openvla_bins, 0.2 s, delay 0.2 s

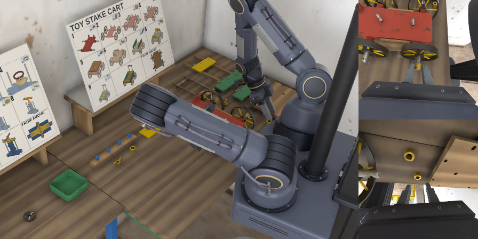R 345 -23 1808, 45 81 38, 41 -56 72, 39. L 103 89 1631, 32 36 88, 78 43 -46, 19. Base. Camera 1967, 6 -77 -64

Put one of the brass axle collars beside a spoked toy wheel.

128 128 128 128 128 128 89 131 126 131 128 128 128 0 128 128 128
